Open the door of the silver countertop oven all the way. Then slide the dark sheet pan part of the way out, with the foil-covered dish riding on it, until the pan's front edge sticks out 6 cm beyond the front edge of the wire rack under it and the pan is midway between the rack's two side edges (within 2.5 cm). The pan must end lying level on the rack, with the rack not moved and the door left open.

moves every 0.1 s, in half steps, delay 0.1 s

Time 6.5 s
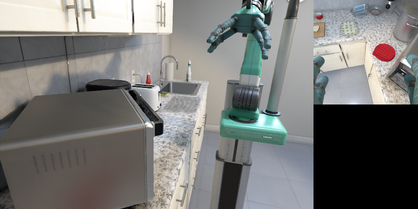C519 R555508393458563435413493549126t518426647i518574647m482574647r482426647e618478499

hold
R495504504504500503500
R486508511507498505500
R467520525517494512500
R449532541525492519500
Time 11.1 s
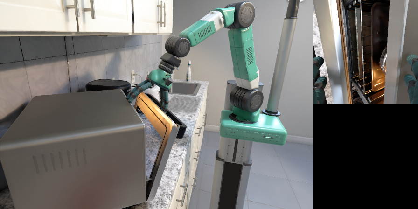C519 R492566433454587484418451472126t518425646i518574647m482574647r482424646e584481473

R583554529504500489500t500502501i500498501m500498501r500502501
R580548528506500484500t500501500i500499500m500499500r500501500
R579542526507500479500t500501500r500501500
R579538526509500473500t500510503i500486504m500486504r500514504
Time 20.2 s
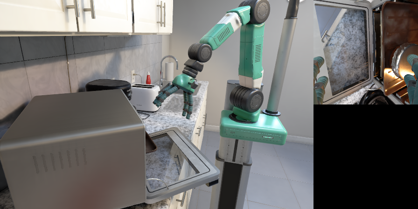C519 R516572442457588480416453473126t518426646i518574646m482574647r482426647e601477481

hold
hold
hold
hold
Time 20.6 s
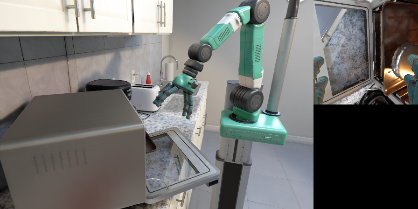C519 R516572442457588480416453473126t518426646i518574646m482574647r482426647e601477481

done
